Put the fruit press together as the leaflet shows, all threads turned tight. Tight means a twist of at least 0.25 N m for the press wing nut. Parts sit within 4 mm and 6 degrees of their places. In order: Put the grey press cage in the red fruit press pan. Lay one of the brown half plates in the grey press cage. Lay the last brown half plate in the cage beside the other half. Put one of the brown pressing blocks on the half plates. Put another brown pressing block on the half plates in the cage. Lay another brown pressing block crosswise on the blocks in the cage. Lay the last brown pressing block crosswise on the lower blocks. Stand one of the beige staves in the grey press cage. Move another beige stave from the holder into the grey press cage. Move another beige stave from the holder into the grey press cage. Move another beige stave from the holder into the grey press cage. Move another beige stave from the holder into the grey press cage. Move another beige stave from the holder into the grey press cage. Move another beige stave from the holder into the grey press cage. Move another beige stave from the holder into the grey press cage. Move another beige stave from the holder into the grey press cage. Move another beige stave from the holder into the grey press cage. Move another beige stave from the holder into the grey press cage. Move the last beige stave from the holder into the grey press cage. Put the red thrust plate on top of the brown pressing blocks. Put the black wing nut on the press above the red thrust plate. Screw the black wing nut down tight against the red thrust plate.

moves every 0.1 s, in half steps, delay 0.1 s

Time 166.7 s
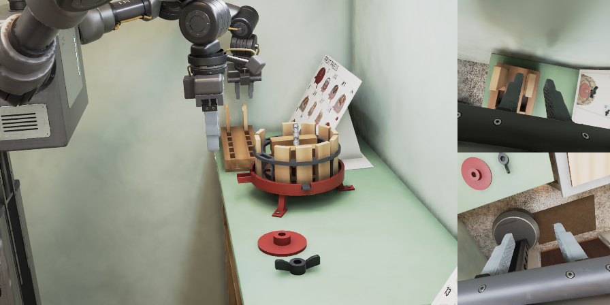C520 R487586511500600500500500400060e448505465 L506628753498589545600500505032e453541723

L500554500
L499564502
L500552500502502499468
L500532500
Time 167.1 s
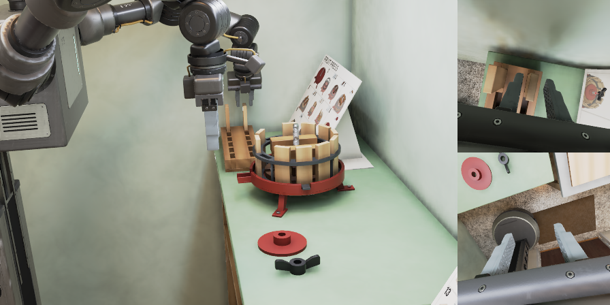C520 R487586511500600500500500400060e448504465 L506638753498589545600500505032e455548722

hold
hold
hold
hold
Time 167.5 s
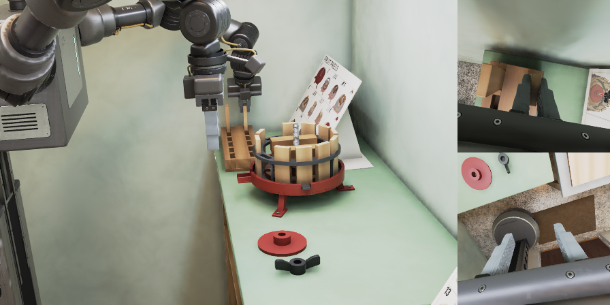C520 R487586511500600500500500400060e448505465 L506641753498589546600500504011e455549722

L500498500
L500474500
L500448494
L502432476500502500500
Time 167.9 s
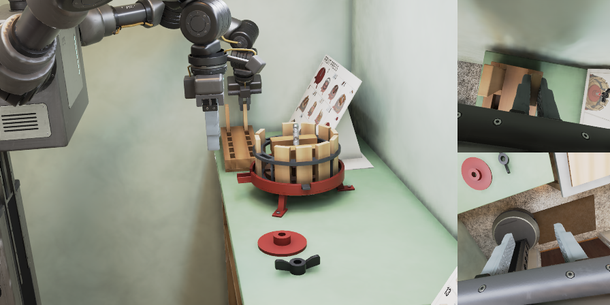C520 R487586511500600500500500400060e448504465 L506636753499589546600500504011e454546723

L507434452500508500500
L514444419499518502500
L521456392499526502500
L525460376499532502500e520450464
